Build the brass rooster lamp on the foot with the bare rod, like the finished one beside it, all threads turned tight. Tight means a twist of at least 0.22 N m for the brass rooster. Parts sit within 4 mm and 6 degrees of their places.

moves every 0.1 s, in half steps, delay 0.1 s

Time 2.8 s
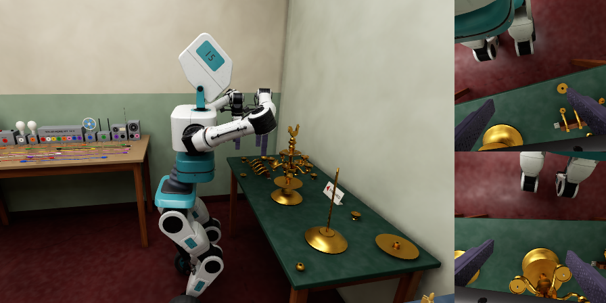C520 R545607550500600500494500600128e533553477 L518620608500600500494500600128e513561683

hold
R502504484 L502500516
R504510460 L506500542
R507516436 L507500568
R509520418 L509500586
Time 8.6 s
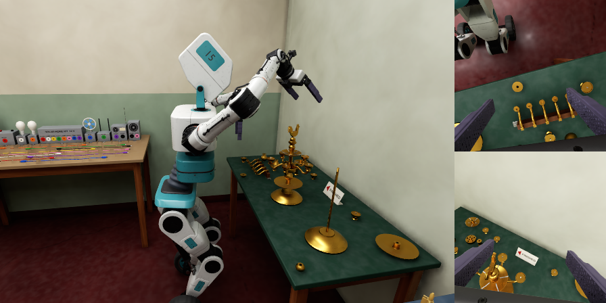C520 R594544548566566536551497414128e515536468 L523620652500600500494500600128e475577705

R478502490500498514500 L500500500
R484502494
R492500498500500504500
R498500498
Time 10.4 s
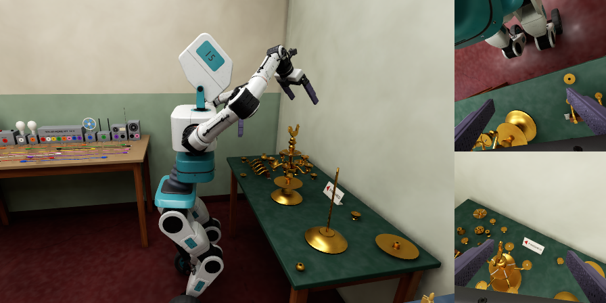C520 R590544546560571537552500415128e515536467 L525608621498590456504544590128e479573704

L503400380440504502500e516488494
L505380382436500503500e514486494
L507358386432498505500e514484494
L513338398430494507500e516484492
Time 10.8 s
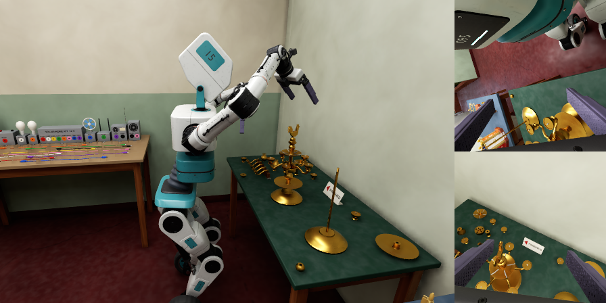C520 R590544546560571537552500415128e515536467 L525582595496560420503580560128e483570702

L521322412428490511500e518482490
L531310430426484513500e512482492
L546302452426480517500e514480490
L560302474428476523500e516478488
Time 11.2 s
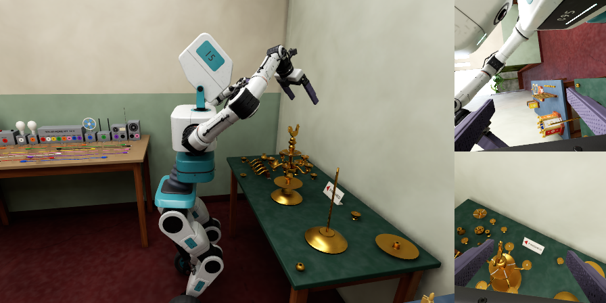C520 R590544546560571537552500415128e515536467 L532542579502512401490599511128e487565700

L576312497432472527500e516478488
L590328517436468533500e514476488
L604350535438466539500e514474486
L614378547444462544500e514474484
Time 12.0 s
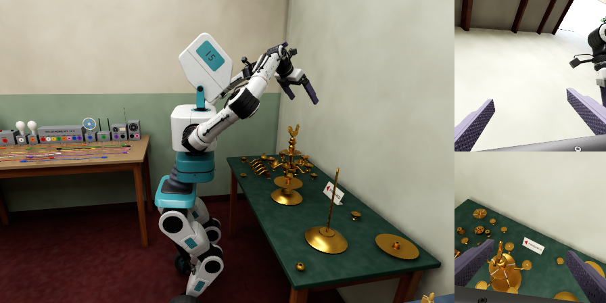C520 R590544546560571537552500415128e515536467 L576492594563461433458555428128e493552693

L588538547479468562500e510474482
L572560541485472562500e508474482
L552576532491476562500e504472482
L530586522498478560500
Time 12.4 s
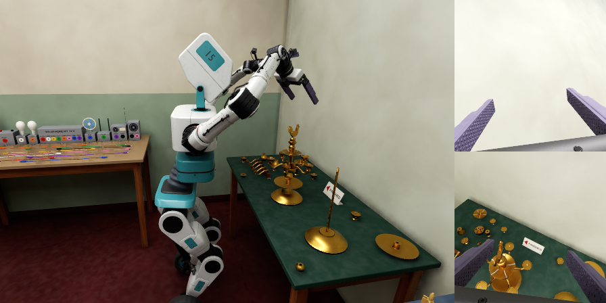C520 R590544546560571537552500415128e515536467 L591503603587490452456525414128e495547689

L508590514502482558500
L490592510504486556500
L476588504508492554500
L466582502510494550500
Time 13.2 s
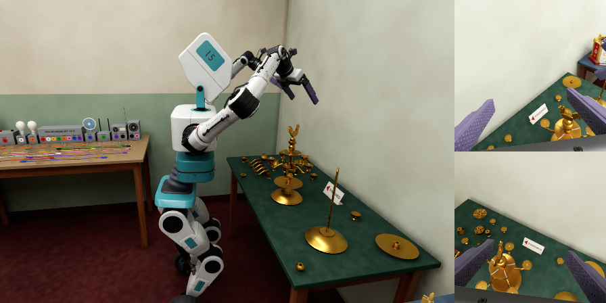C520 R590544546560571537552500415128e515536467 L580537605575556466457502410128e495537682

L458534500508502526500e500488490
L464526500508502520500e500490492
L474520500506502514500e500494492
L484512500504502510500e500496494
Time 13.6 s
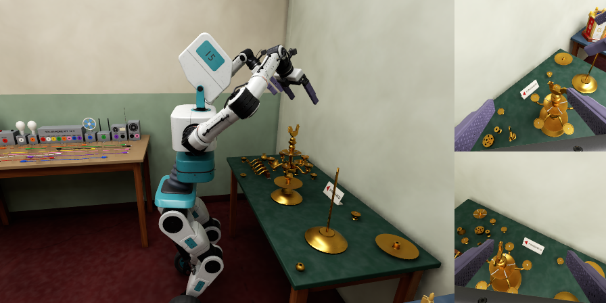C520 R590544546560571537552500415128e515536467 L572543605565569468456501410128e494535681

L492504500
hold
hold
hold
R512520478500504500460
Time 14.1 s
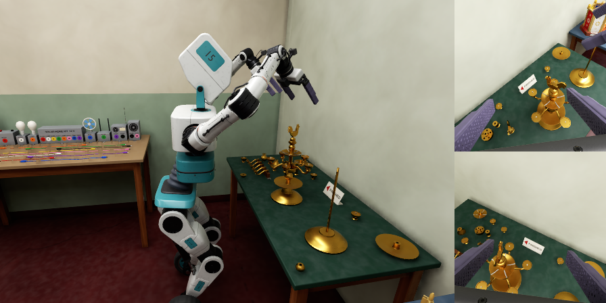C520 R590544546560571537552500415128e515536467 L571544605563571468455500411128e494535680

R526540454500508500460e492520470
R537554432500510500460e490530460
R541560424500512500500e492538458
R545566420500514500460e492540458
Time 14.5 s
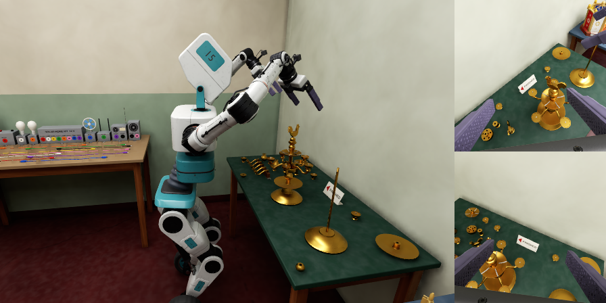C520 R596553536563571533547500412109e514542459 L571544605563571468455500411128e494535680

R545566420500514500460
R543566422500514500468
R541562426498512500500
R532550440498510500500
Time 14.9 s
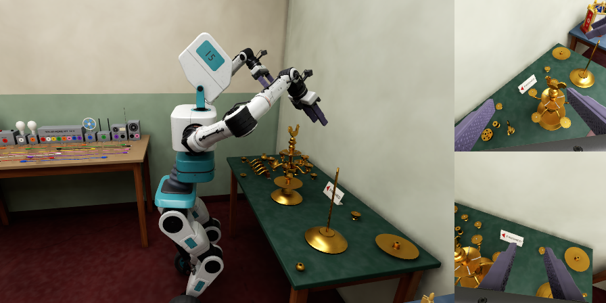C520 R605567519566570527537500407048e512551452 L571544605563571468455500411128e494535681

R522534458500508500500
R512516480 L500500500
hold
R500500500
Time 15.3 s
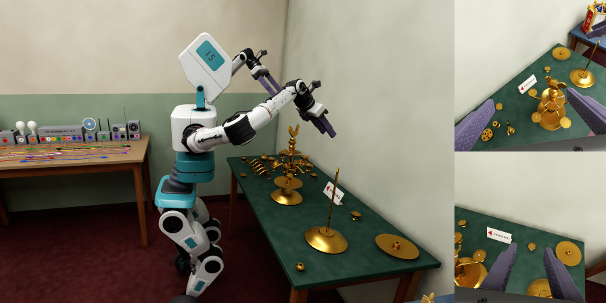C520 R610574511567571524533500406048e512554450 L571544605563571468455500411128e494535681

hold
hold
B500500496
B500500488
B500500480
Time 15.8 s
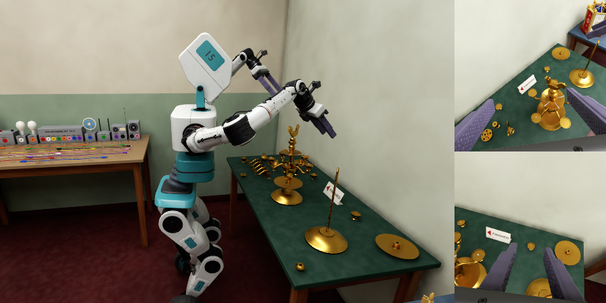C520 R609574509567571522532500405048e510554449 L572544603563571467454500411128e496535680

R500500498 B500500472
R498500498 B500500464
R498500498 L500500498 B500500456
B500500449
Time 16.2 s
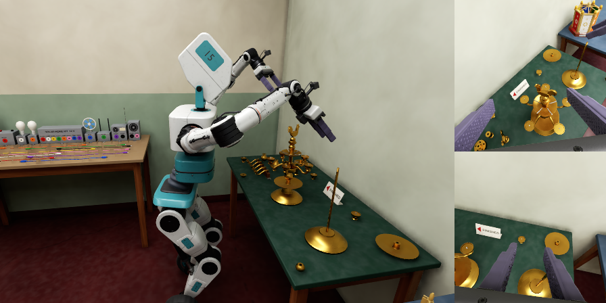C520 R601574493569571515522500402048e497554444 L575544590559571461445500417128e508535675

R500500498 B500500443
B500500438
R500500498500502500500 B500500433
L500500498 B500500428
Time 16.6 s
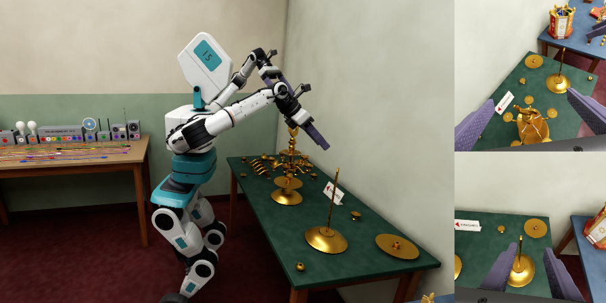C520 R585574466571570502503500400048e473554438 L577544567551571451430500428128e527535663

B500500424
R498500500 B500500421
B500500419
B500500418
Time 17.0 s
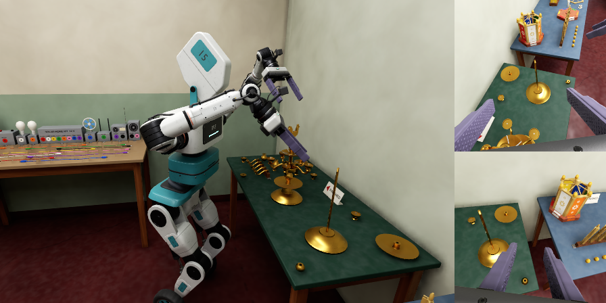C520 R557574438569570485479500402048e441554437 L573544537538571440415500447128e547535642

R500500500 B500500417
B500500418
B500500420
B500500422
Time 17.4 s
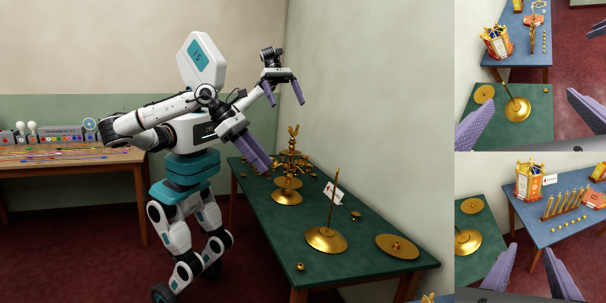C520 R521574416564570468455500411048e409554444 L562544508522571433405500469128e562535617

B500500425
B500500428
B500500433
B500500439
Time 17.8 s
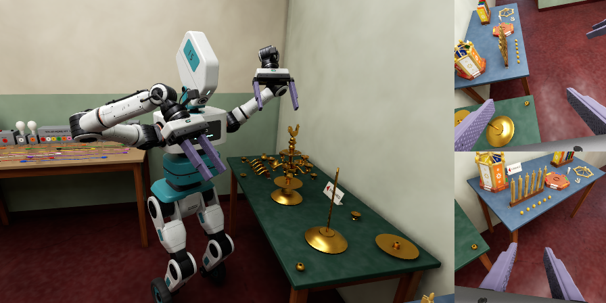C520 R486574405555570455437500423048e383554456 L546544486507571430400500491128e571535591

R502500500 B500500445
B500500451
R502500500 L502500502 B500500458
B500500466
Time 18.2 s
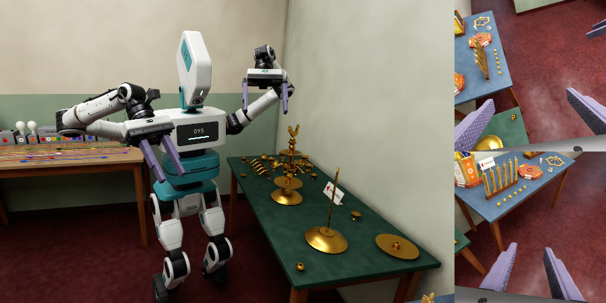C520 R461574401548570447426500433048e367554468 L533544473496571429400500506128e573535574

B500500473
R502500500 B500500481
R502500500 B500500490
R504500500 L502500502 B502500497
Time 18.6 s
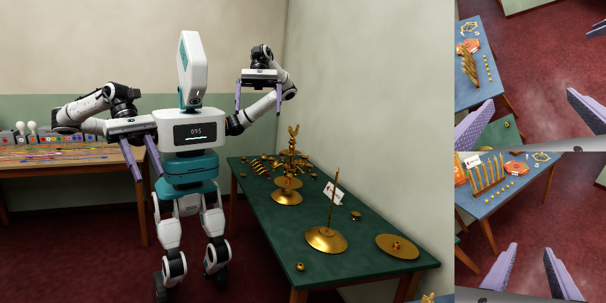C520 R451574401544570444422500438048e361554473 L527544468492571430401500512128e573535566

B510500500
B522500501
R500504496 B535500501
B546500500
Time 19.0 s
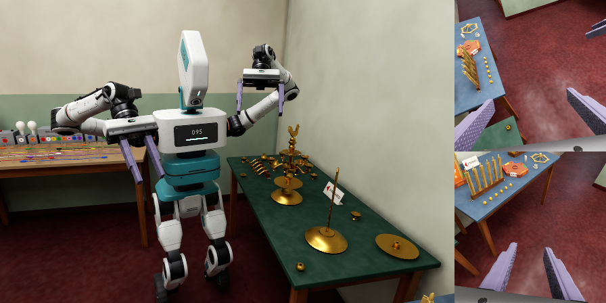C520 R455573394544570444422500438048e365554465 L530544461492570429401500512128e577535559

L502502496 B554500500
B559500501
B563500501
B564500500
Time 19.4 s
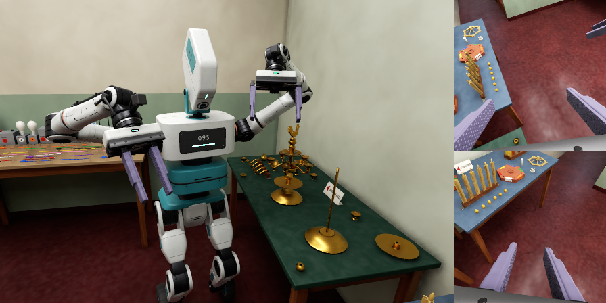C520 R466573370544570444422500438048e375554442 L541544438492571430401500512128e586535536

B563500500
R500500500500498500500 B559500501
B553500501
R500498502500500500500 B544500500
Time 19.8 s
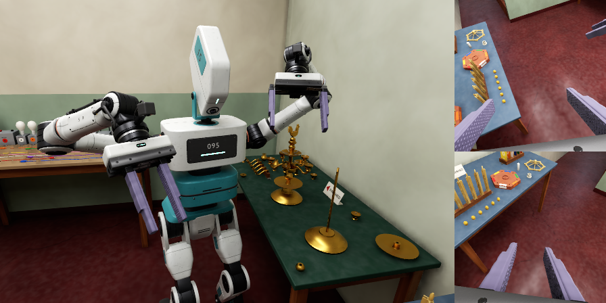C520 R476574346545571445423500437048e385554418 L551544414492571430401500512128e597535512

B534500500
B522500500
B510500500
B501500503
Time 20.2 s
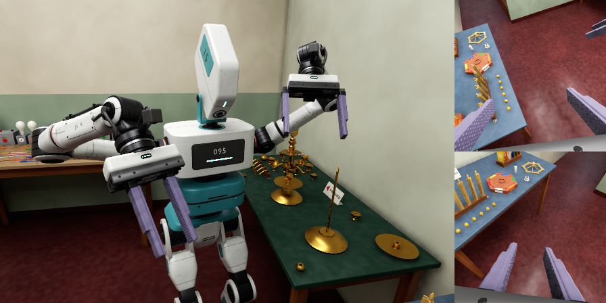C520 R481574336544571445422500437048e390554408 L556544403492571430401500512128e601535502

B499500510
B499500518
B500500525
B501500532
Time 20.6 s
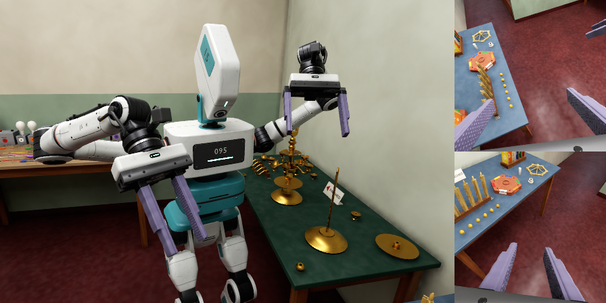C520 R488574337547571447426500433048e394554404 L560544408495571429400500507128e601535508

R502500500 B501500540
L502500500 B500500547
B500500553
R500498502 B500500559
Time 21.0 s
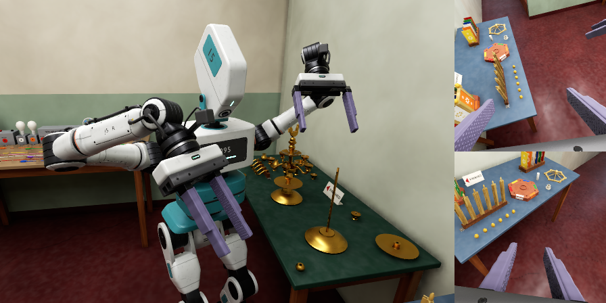C520 R512574339554571454435500424048e409554393 L572544420505571429400500493128e599535525

L500500502 B500500564
B500500569
B500500573
R502500500 B500500577
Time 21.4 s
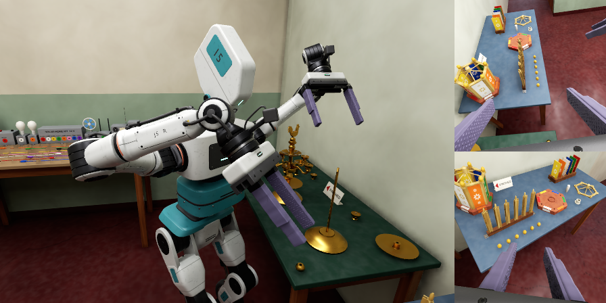C520 R545574349562571466453500412048e434554380 L588544441519571432404500473128e592535549

Re498494504 B500500580
B500500581
L502500502500498500500 B500500582
B500500583
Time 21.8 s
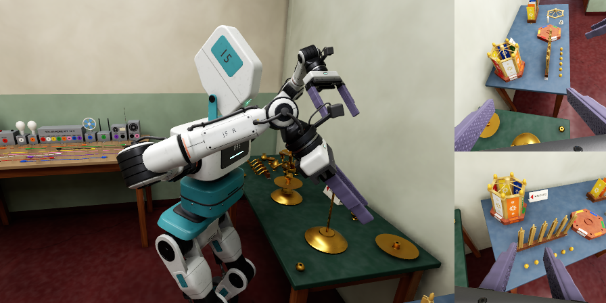C520 R581574370568571483476500403048e465553373 L600544469536570439414500450128e577535575

L500500500 B500500583
B500500582
B500500580
B500500578
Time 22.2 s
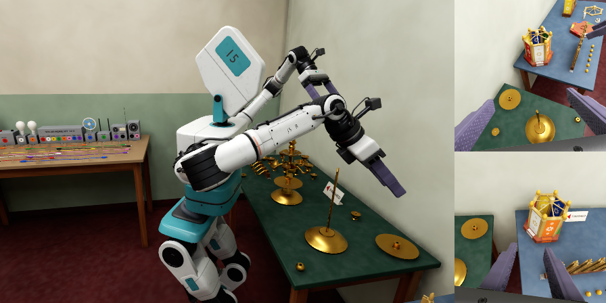C520 R611574399571571500500500400048e498553373 L605544500550570450429500430128e557535596

B500500574
B500500570
B500500566
B500500561
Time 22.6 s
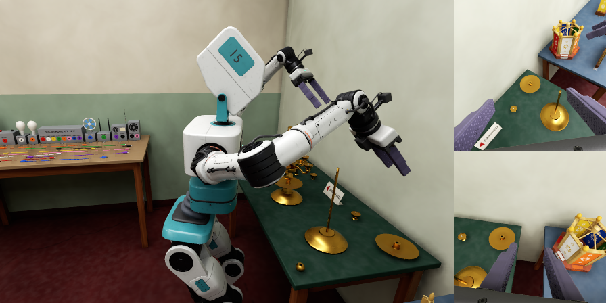C520 R630574429569571515522500402048e525553380 L602544526560570462446500416128e535535611

B500500555
R498500498 L500500498 B500500548
B500500541
B500500535
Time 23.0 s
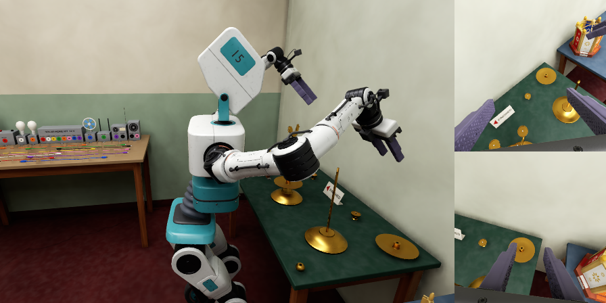C520 R639574452566571525536500407048e543553388 L597544544565570471459500409128e518535617

B500500528
R500500498 B500500520
L500500498 B500500511
R500500496 L500500496500502500500
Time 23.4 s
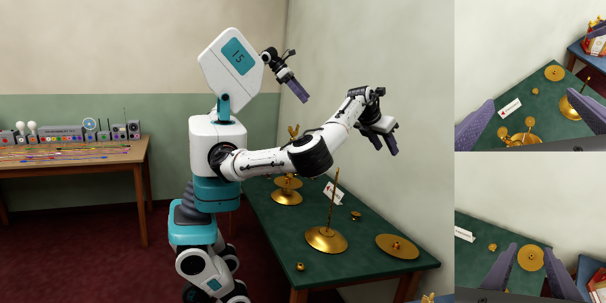C520 R642574462564571530542500409048e550553392 L595544552566570475465500406128e511535619

hold
hold
hold
L500502504500498500460
L504514526500492500460
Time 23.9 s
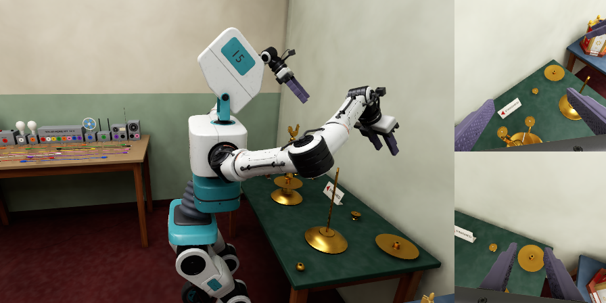C520 R642574462564571530542500409048e550553392 L595544551566570475464500407128e511535620

L508528554500482500460
L511540580500474498500
L513548594500470498500e470530534
L513552598500468500460e470530532
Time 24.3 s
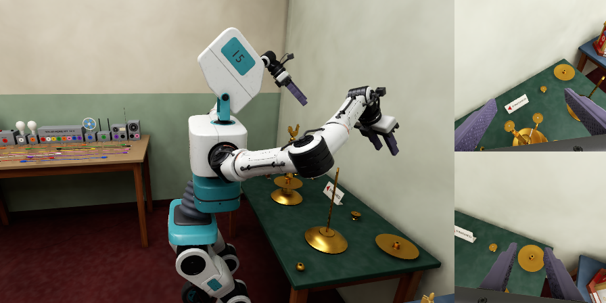C520 R642574462564571530542500409048e550553392 L596551564570570485478500402099e506541626

L511552596500468500466e474532530
L511554594500468498500e476534528
L509556596500468498500e478536526
L507558594500468500500e480534522
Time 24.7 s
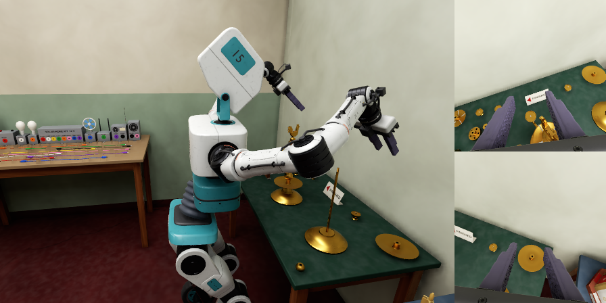C520 R642574462564571530542500409048e550553392 L599562585573569501502500400054e500549632

L507560592502468500500
L505562590502470500500
L503564590500470500500
L501566590500470500500
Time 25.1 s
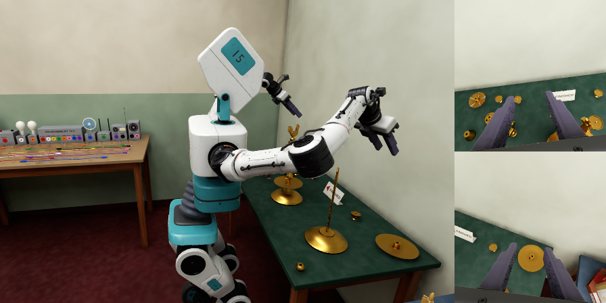C520 R642574462564571530542500409048e550553392 L600576606570569518525500403054e497557637

L499566588500470500500
L497568584500472500500
L497570582502472502500e490524508
L497572580502472502500e488520508
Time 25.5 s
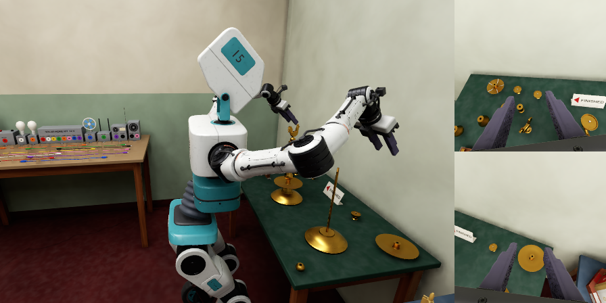C520 R642574462564571530542500409048e550554392 L600591625565569533546499411054e494564639

L495572578500474500500e492524506
L493576578500474500500e494524506
L493576578500476500500
L493576576500478500500
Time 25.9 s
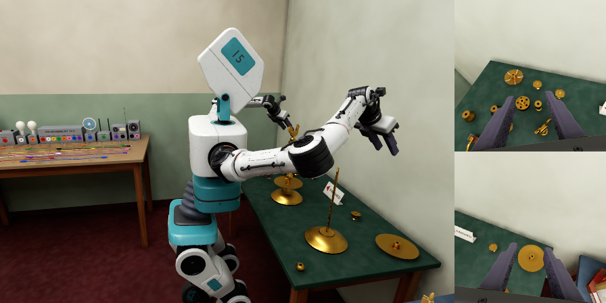C520 R642573462564571530542500409048e550553392 L599607642556569545562500422054e492569641

L491578574500478502500
L491576574500478502500
L491576572500478500500
L491578570498478500500
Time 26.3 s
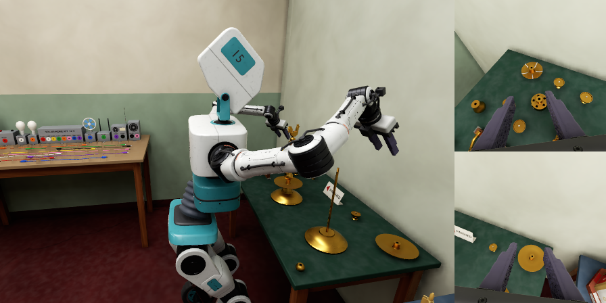C520 R642574462564571530542500409048e550553392 L598624658548570553574500433054e493573641

L491580570498480500500
L491580570500482500500
L491580568500482500500
L491578566500482500500
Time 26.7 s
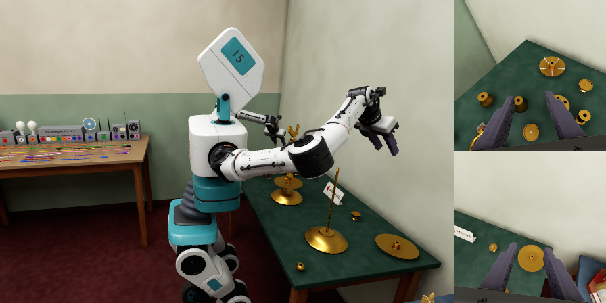C520 R642574462564571530542500409048e550553392 L596641674539570559584500445054e498576641

L492578560500484500500e530528496
L494568544500488500500
L496554528500492500500
L500526512
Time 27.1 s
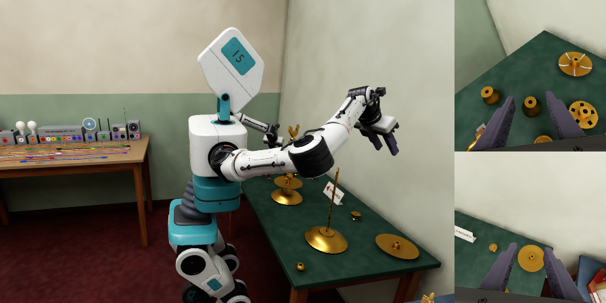C520 R642574462564571530542500409048e550553392 L594657685532571563589500455054e504581640

hold
L500500500
hold
L500504502
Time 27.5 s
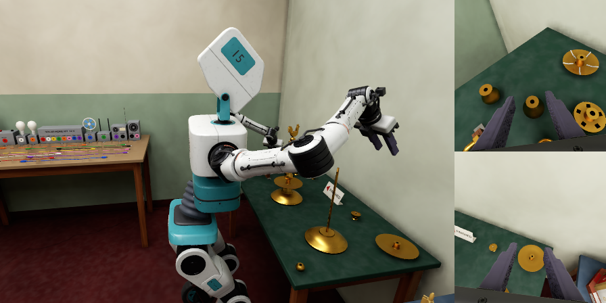C520 R642574462564571530542500409048e550553392 L594660686532571563589500455054e504582639

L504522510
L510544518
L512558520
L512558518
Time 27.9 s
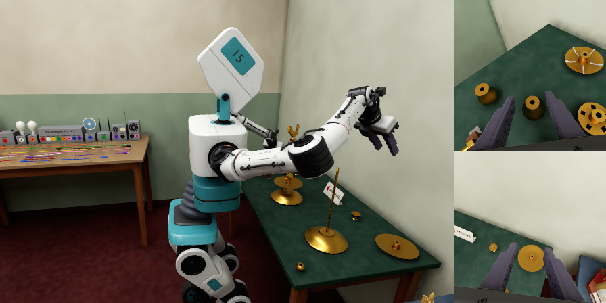C520 R642574462564571530542500409048e550553392 L596668690531571563590500455054e509585638

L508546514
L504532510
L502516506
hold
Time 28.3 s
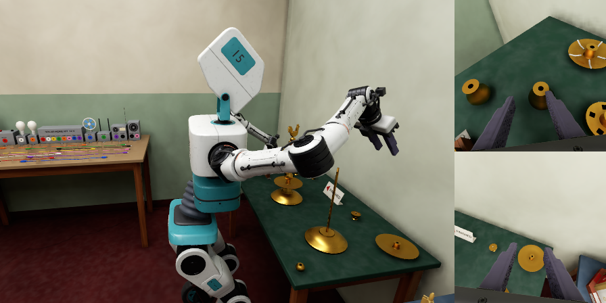C520 R642574462564571530542500409048e550553392 L597675692531571563590500455054e513588636

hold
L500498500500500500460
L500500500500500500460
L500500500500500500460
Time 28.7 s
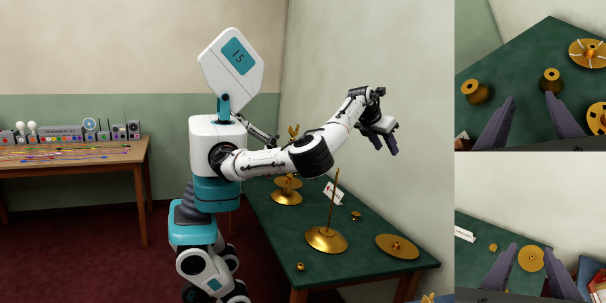C520 R642574462564571530542500409048e550553392 L597675692532571563589500455054e513588636

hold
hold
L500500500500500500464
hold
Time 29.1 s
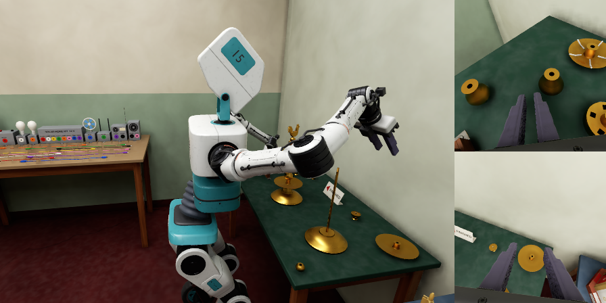C520 R642574462564571530542500409048e550553392 L597675692532571563589500455014e513588636

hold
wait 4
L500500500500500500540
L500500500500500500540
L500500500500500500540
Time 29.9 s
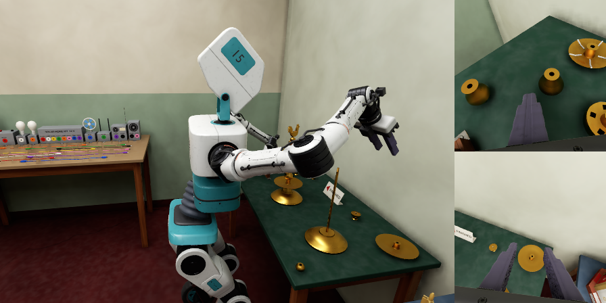C520 R642574462564571530542500409048e550553392 L597675692532571563589500455000e513588636

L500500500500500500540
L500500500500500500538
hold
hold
